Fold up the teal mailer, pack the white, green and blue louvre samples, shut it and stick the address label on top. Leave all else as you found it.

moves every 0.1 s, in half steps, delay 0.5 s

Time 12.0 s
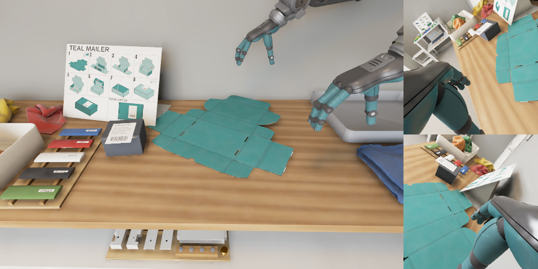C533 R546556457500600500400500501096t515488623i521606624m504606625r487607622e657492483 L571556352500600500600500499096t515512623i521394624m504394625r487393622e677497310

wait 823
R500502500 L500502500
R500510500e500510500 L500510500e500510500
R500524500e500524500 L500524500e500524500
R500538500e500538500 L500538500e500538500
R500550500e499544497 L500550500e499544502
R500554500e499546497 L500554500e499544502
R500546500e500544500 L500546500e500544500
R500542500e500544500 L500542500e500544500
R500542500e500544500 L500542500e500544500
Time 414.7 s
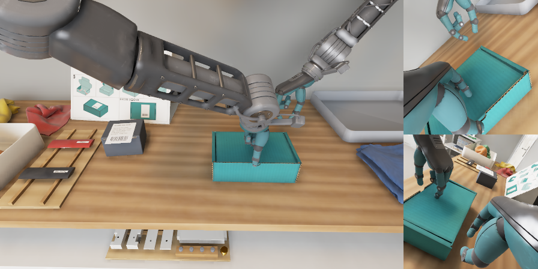C533 R564585407495598481400495502003t516533621i517559622m506543571r490541562e648477449 L535593370499600496475496403032t515485624i515421626m506456574r490460566e454500319

Rt500497500 Li500498500
hold
hold
R513494480506502499500 L499504502497500501500
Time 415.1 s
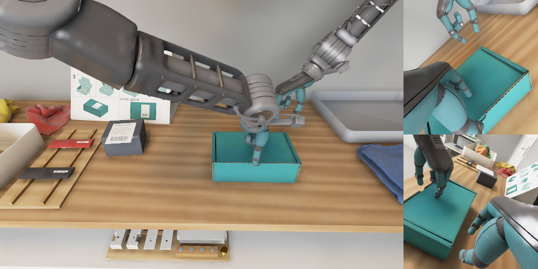C533 R564585408495598481400495502026t515519625i515575626m506543572r490540566e648477449 L535593370499600496475496403032t515485624i515421626m506456574r490460566e454500319

R527488460510502499500t500503500i500499500 L499508502496500502500
R531488451510504499500t500508499i500494499r500501499 L499508502496500502500
R523494460512504500500t500505500i500495500r500501500 Li500498500
R519496462513504498500t500506499i500495499
R521496459511504497500t500502500i500497500 Li500497500
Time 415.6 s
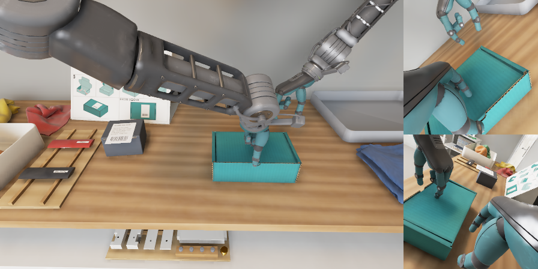C533 R564585408495598481400495502029t515516625i515577626m506543574r490540566e648477448 L535593370499600496475496403032t515485624i515421626m506456574r490460566e454500319

R521494459510504499500t500503500i500497500 Li500496500
R520494461510502499500t501508499i501492499m500500497r500500497
R519496462510502499500t500499500i500501500m500500501r500499500
R516496467508504498500t500506499i500494499m500501500r500500499
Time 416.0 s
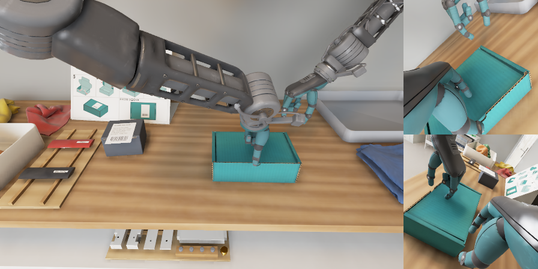C533 R570584399495599490400496505021t515522624i515573625m506543574r490541566e650475441 L535593371499600494475494403031t515485624i515422625m506456574r490460566e454500319

R510498480t499499501i499501501m500500502r500500502 Li500496501
R504500493503500499500t500505499i500495499m500501500r499500500
Rt500498501i500502501m500500501r500500501
Ri500501500
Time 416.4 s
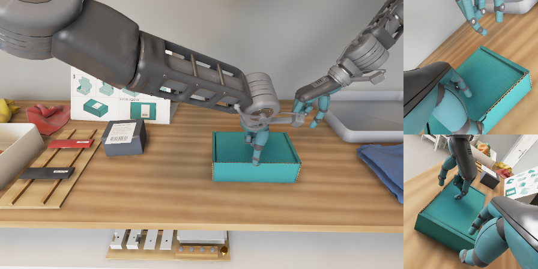C533 R574582390496600497400496507012t515527624i516567625m506543572r490541565e651476436 L535593370499600494474494403031t515485624i515422625m506456574r490460566e454500319

L497504498
L492488497502498501500
L485468493506496501500t500499500i500499501
L474454489517492496500t500494500i500507500m500500498r500500499
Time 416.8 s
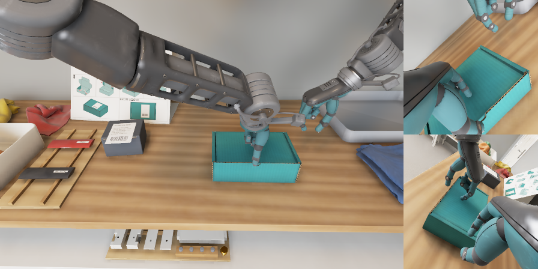C533 R576582387497600501400497508010t515529624i516565625m506544574r490540566e651476434 L535593370499600494474494403031t515485624i515422625m506456574r490460566e454500319

L462454486526488495500i500508499m500500497r500500497
R500500500 L441464489534488495500t500499500i500501499m500500501r500500501
L425472496534488495500t500495499i500504499m500500501r500500501
L407482506532490494500t500501500i500499500m500500502
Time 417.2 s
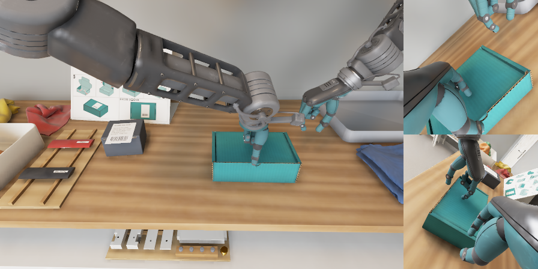C533 R576582387497600501400497508014t515527625i516567625m506544574r490540566e651476434 L534590370499600496476496403033t515485624i515418626m506456574r490460566e452498317

L395488510531492496500t500496500i500505500m500500499r500500499
L390492510530494497500t500499500m500500501r500500501
L390492510528494496500t500497500i500503500m500500499r500500499e429478527
L393494509525492497500i500502500m500500501r500500501e438480528
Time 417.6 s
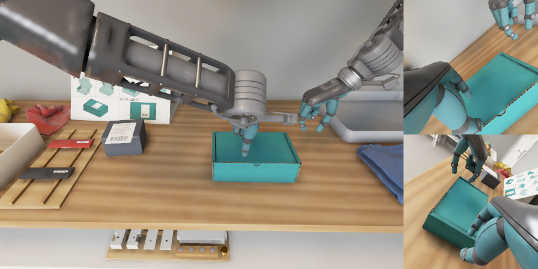C533 R576582387497600500400497508014t515527625i516567625m506544574r490540566e651476434 L523582368502599517484517403025t515481624i515424625m506457574r490460566e440492316

L391496508524492499500t500497500i500502500m500499500r500500499
L391498505523492500500t500499500m500500501r500500501
L390500502521490501500t500497500i500503500m500500499r500500499
L391500501519488500500t500499500i500502500m500500501r500500501
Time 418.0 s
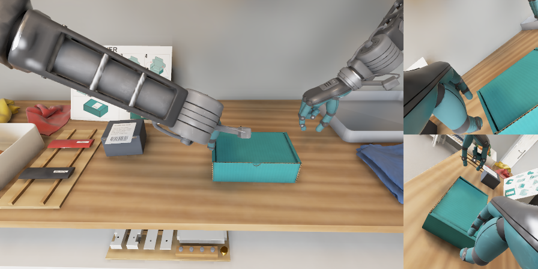C533 R576582387497600500400497508014t515527625i516567625m506544574r490540566e651476434 L500579371504593538490538408020t515478624i515428625m506457574r490460566e424487320

L392502499516488501500t500496500i500503500m500500499r500500499
L392504499513488501500t500501500i500499500m500500501r500500501
L393502497513488501500t500496499i500503499m500500499r500500499
L398502498513488501500t500501500i500499500m500500501r500500501
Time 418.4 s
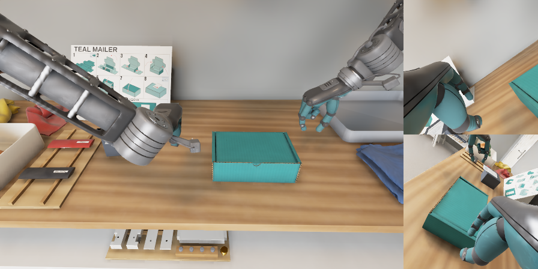C533 R576582387497600500400497508014t515527625i516567625m506544574r490540566e651476434 L477578373502585552495552415017t515476624i515430625m506457574r490460566e414482325

L407502499512488500500t500496500i500503500m500500499r500500499
L427502500509490501500t500496500i500504500m500500497r500500497
L449502499506494501500t500496499
L473502498t500504500i500499500m500500502r500500501
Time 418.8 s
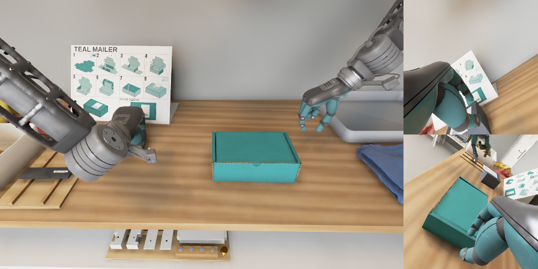C533 R576582387497600501400497508014t515527625i516567625m506544574r490540566e651476434 L455578373498579561502561421015t515474624i516431625m506457574r490460566e409478327

L491500499502498501500i499497501m500500502r500500503
Lm500500502
Lm500499501
L499504502t500500501i500501500
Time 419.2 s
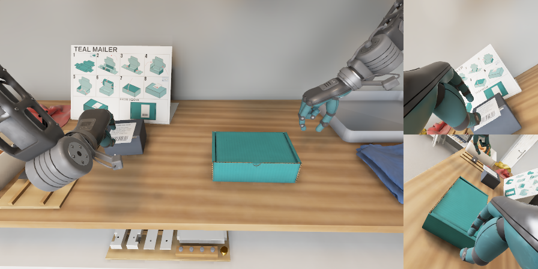C533 R576582387497600501400497508014t515527625i516567625m506544574r490540566e651476434 L438578373494575566507567426009t515470624i516435625m506457571r490460563e407477329

L500520504509500501500
L499540509520500503500t500499500i500502499
L502558513527500502500i500501500e562588510
L501566517529502502500t500497499i500502499
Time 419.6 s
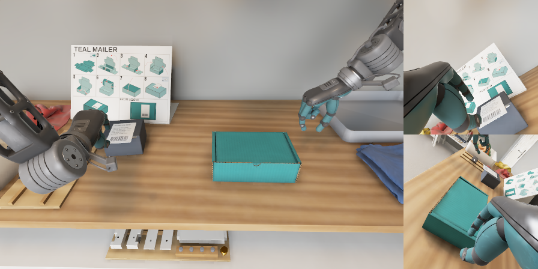C533 R576582387497600501400497508014t515527625i516567625m506544574r490540566e651476434 L437578373493574567507567426015t515474624i515432626m506457573r490460566e407477329

L498560529527502502500t500493499i500506499m500500499r500500499
L498546537520500503500t500498500i500502500m500500501r500501500
L496526540511500502500t500498500i500503500m500501500r500500499
L496510540t500501501i500500501m500500501r500500501
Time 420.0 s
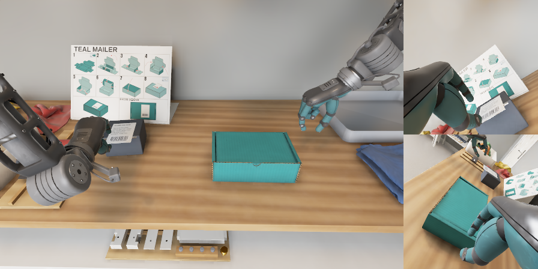C533 R576582387497600501400497508014t515527625i516567625m506544574r490540566e651476434 L437585375492565575507576435014t515474624i515433625m506456574r490460566e415488329

L493502538t500497499i500503499m500500499r500499500
L495500535t500501500i500499500m500500501r500500501
L498500522t500501500i500499500
Lm500500501
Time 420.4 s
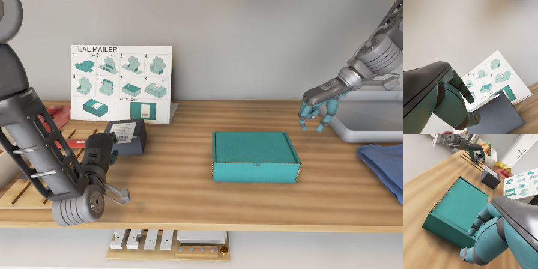C533 R576582387497600501400497508014t515527625i516567625m506544574r490540566e651476434 L437594383493552585505585448009t515470624i515436625m506457574r490460566e427504336

hold
Lt500496500i500504500
Lt500495500
Li500505500
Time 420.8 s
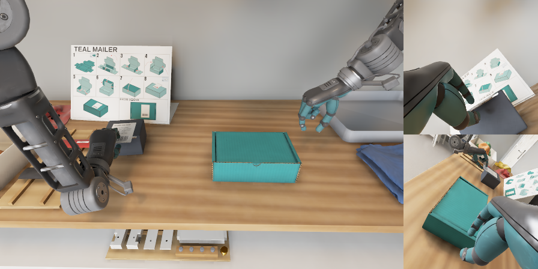C533 R576582387497600501400497508014t515527625i516567625m506544574r490540566e651476434 L436594390492553585505585448008t515470624i515437625m507457575r490460566e426503337

Lt500496500i501505500
Lt500496500i501505500
Li501505500
Lt499496500i500505500
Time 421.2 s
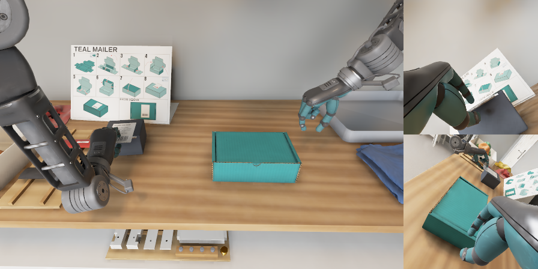C533 R576582387497600501400497508014t515527625i516567625m506544574r490540566e651476434 L436594389492553585505585447005t515468624i515439625m507457575r490460566e426503337

Lt499496500i500505500
Lt500495500i500500499
Lt500494499i500500499
Li501507498m500500499r500500499
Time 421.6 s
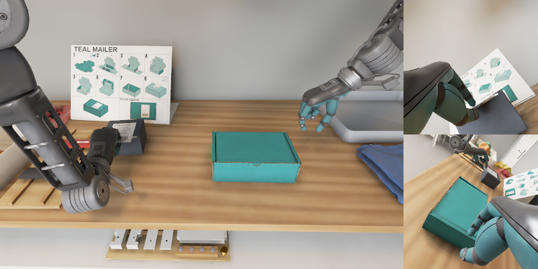C533 R576582387497600501400497508014t515527625i516567625m506544574r490540566e651476434 L436594389492553585505585447000t515463624i516444626m507457575r490460566e426503337

Lt501494498i502512497m500500497r500500497
hold
Lm500500497r500500497
Lt500493497m500500497r500500497
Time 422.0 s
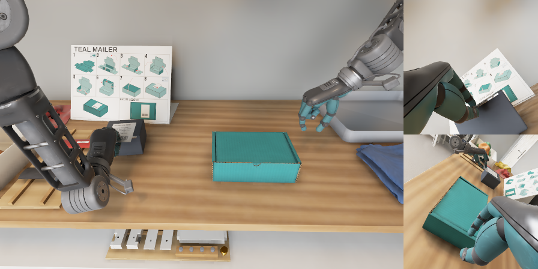C533 R576582387497600500400497508014t515527625i516567625m506544574r490540566e651476434 L436594389492553585505585447000t515461625i516444626m507457575r490460566e426503337

Li501509497m500500497r500500497
Lm500500497r500500497
L499500502m500500497r500500497
L500488504m500500497r500499498
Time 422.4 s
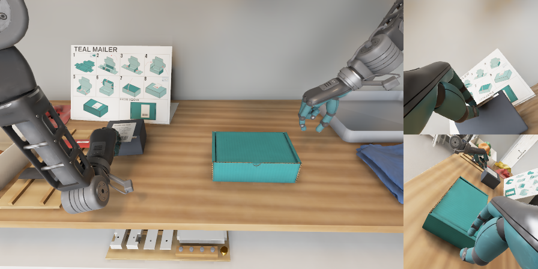C533 R576582387497600500400497508014t515527625i516567625m506544574r490540566e651476434 L436594389492553585505585448000t515461625i516447626m507457572r490460563e426503337

L499472509
L499460513m500499498r500499499
L498452515
L498442515
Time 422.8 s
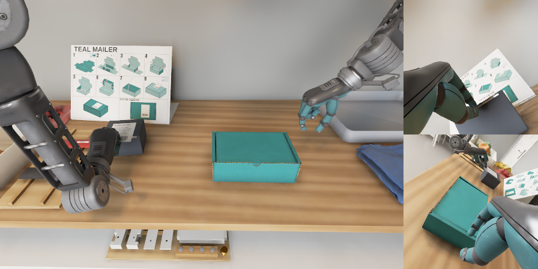C533 R576582387497600500400497508014t515527625i516567625m506544574r490540566e651476434 L436594389492552585505585448000t515461624i516447626m507456568r490460559e425503337

L497434520
L497432520e452448498
L502434520
L519442514
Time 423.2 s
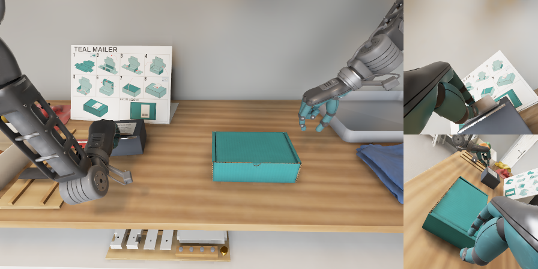C533 R576582387497600501400497508014t515527625i516567625m506544574r490540566e651476434 L436587392492553584505585447000t515460624i517449625m507456565r490459558e419496334

L545454504500502500500
L576474488498504499500
L597490480498506499500
L610498474497508501500
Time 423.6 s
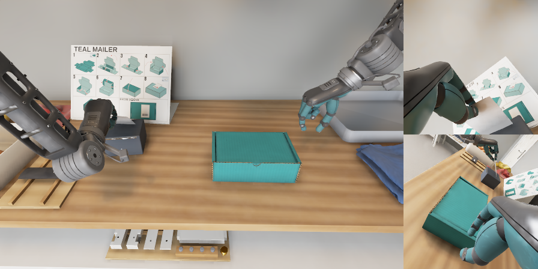C533 R576582387497600500400497508014t515527625i516567625m506544574r490540566e651476434 L435573396492553584505585447000t515460624i517449625m507455565r490459558e409485333

L612498475497508501500
L610498474496506500500
R497500501 L609498476497506498500
R484502507 L611500477497508498500
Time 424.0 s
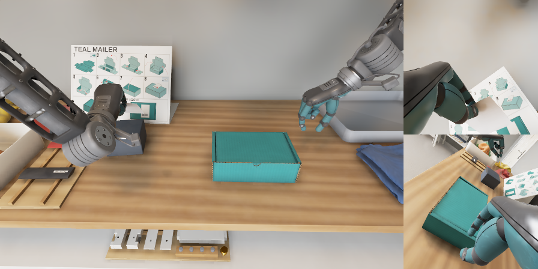C533 R576582387497600501400497508014t515527625i516567625m506544574r490540566e651476434 L449566394494554584504584446000t515460624i517449625m507455565r490459558e410483331

R469506516500502500500 L611500477496508500500e549532490
R455508524500504500500 L611500480
R449510525500504500500 L611502484496504500500
R454508521 L613504488496504500500
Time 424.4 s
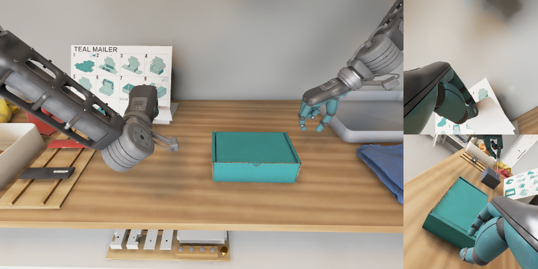C533 R576582387497600501400497508014t515527625i516567625m506544574r490540566e651476434 L473566389498556582501583444000t515460624i517449625m507455565r490459558e419489326

R463506517499502502500 L611504491496504500500
R479502511 L612506494494502499500
R493500503500502500500 L613506497493502500500e579528502
Re499504506 L608506497e580526505
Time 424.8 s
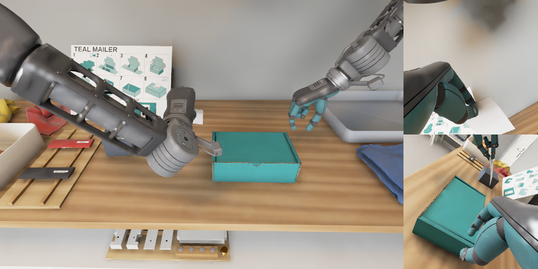C533 R567584391497600500401497510014t515527625i516567625m506544574r490540566e649480433 L497566385501559581499581441000t515460624i517449625m507455565r490459558e431496324

L598506497496500500500t502494499i501506498r500499499e578520506
L578506499496500500500e565514505
L557504500496500500500e545508507
L529502499e521504504
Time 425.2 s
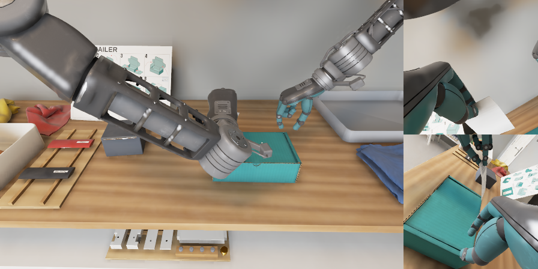C533 R562584393496600500401496511014t515527625i516567625m506544574r490540566e648482432 L520568383502562579498579438000t515460624i517449625m507455565r490459558e447502322

Le506500501
hold
hold
L508512503500502500500
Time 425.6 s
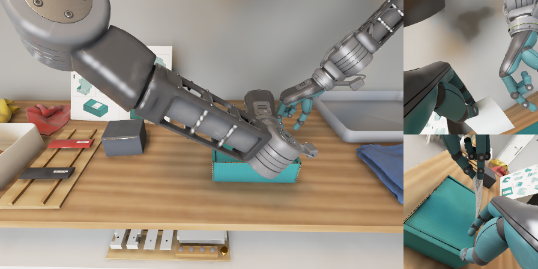C533 R562584393497600500401496512014t515527625i516567625m506544574r490540566e648483433 L538569383501564577499577437000t515459624i517448626m507455565r490458557e462505324

L513522501
L513530498
L505532492
L501532484
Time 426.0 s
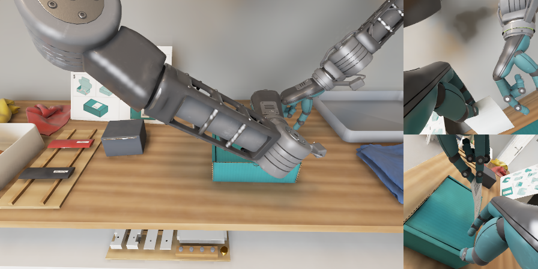C533 R562584393496600500401496512014t515527625i516567625m506544574r490540566e648482433 L539569382502564577498577436000t515459624i517448626m507455565r490458557e463505324

L499530476
L500530474
L499532476
L499534478
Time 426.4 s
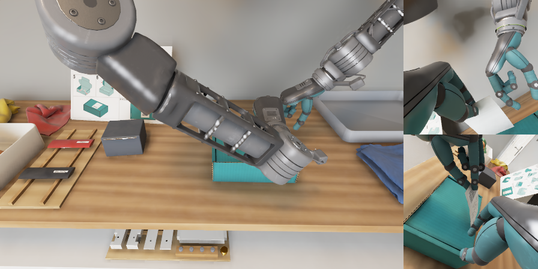C533 R562584393496600500401496512014t515527625i516567625m506544574r490540566e648483433 L541574382502564577498577436000t515459624i517448626m507455565r490458557e467507327

R497500501 L500534481
R481504500 L500534486
R460508503 L499532490t501496498i501505498
R439512504 L499520494t500499499i500502499
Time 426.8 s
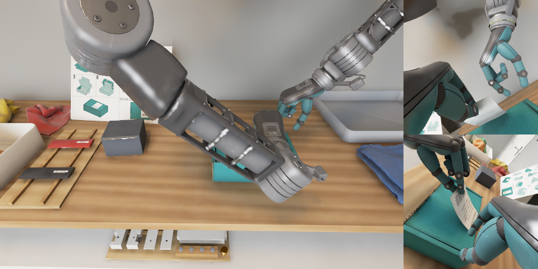C533 R562584393496600500401496512014t515527625i516567625m506544574r490540566e648483433 L541581377502564577498577436000t515459624i517448626m507455565r490458557e472509329

R426516506 Lt500501500i500499500
R425516503 Lt500503500i500497500
R437516503 Lt500505500i499495500
R461518502 Lt500514500i498486500m500500502r500501504
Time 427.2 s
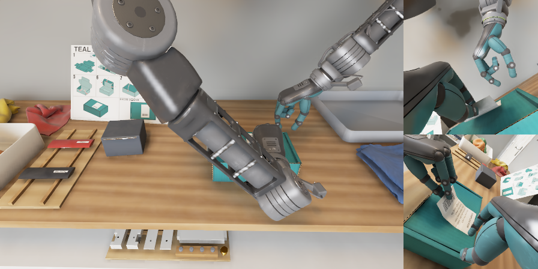C533 R559585394497600500401497512014t515527625i516567625m506544574r490540566e646485431 L541588374502564577498577436000t515459624i517448626m507455565r490458557e479511333

R480520502500502500500 Lt500515500i499488500m500499504r500502506
R492522502 Lt500514500i499492500m500501507r500502506
R496520500 Lt501509500r500501505
R498512499 Lm500500502
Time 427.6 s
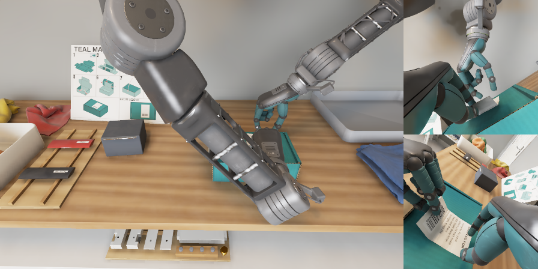C533 R544589394497600500401497511014t515527625i516567625m506544574r490540566e640495427 L540589373502564577498577436000t515462624i516446625m507455565r490458557e479511334

Lt500502500m500500502r500500502
Lt500499500
Ri499500501 Lr500500501
Lt500498501m499500502
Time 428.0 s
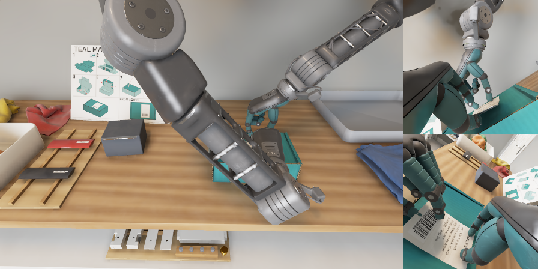C533 R541592395497600500401497512014t514526625i516567625m506544574r490540566e637498426 L541589373502564577498577436017t515478624i515434625m507456571r490460564e479511334

Rt502500500 Lt500497501
Lt500497501
Rt503501500 L500500500t500496500
L499500490
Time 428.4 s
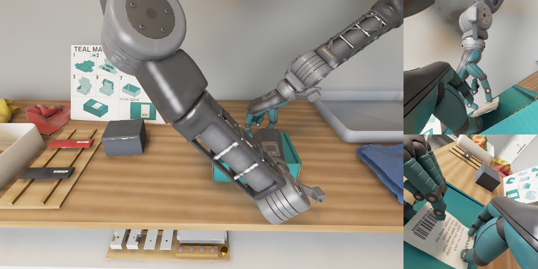C533 R541592394497600500401497512014t514526624i515567625m506544574r490540566e637498426 L541589373502564577498577436018t515478624i515434625m507456573r490460566e479511334

R501508503t504501500 L500496481t500497500
L499494471t501498500
Ri500500499 L497492460
L497494448497500501500t500501499
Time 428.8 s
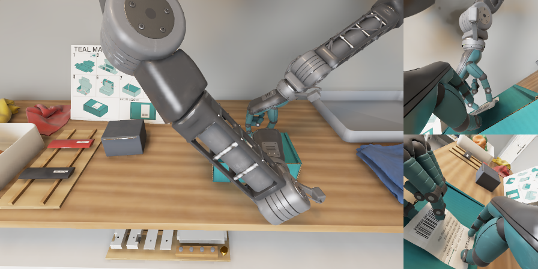C533 R541592394497600500401497512014t514526624i515567626m506544574r490540566e637498426 L541589373502564577498577436015t515475625i515434625m506457574r490460566e479511334

Rt497499501 L498500442493500500500
Rt496498501 L500518443481500500500t499501500
Rt496497501 L498534454471500501500
Rt495496501 L498540473466500502500
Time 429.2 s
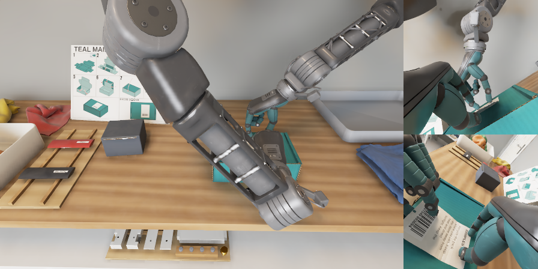C533 R541592394497600500401497512012t519528624i515567626m506544574r490540566e637498426 L540588368502564577498577436011t516471625i515434625m506456574r490460566e481510333

Rt494496501 L499538490464500501500
Rt494495501 L500534504467500501500e462494478
Rt494495501 L501528510469500500500e465496485
Rt494495500 L500522514481502500500e480498495
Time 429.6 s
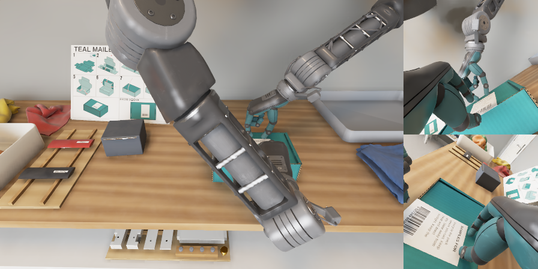C533 R541592394497600500401497512011t519529624i515567625m506544574r490540566e637498426 L540592357502573569498569427012t515473624i515434625m506456574r490460566e483507330

Rt493495500 L501516517491500499500e494502501
Rt493494500 L502510513
L503504507500500500500
L499500502
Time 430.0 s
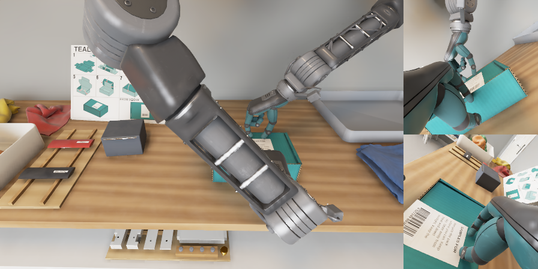C533 R540592394497600499401497513012t517528624i515567625m506544574r490540566e637498426 L540600356501587549497549413012t515473625i515434625m506456574r490460566e477506326

Rt495495501
Rt496495501
hold
R504506505t497495501 L501498498i500499500
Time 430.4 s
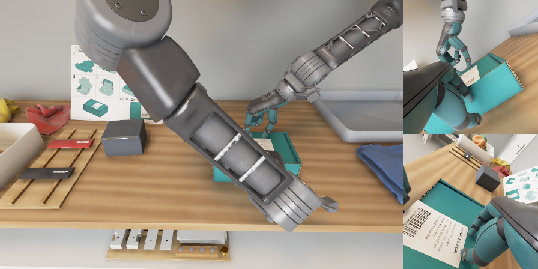C533 R540592394497600500401497513013t514527624i515567625m506544574r490540566e637498426 L540602358501589546497546411012t515473625i515434625m506456574r490460566e476506326

R506492509t498495501 L502492489498500499500
R509476512500498500500t498492501i500504501 L504484479497500501500t500503500i500497500
R508476517494496501500t501497500 L504478479493500500500
R507486523492496502500t503498499i500506500 L501474487490500501500t500505500i500495500
R504496528489496503500 L496474495490500501500
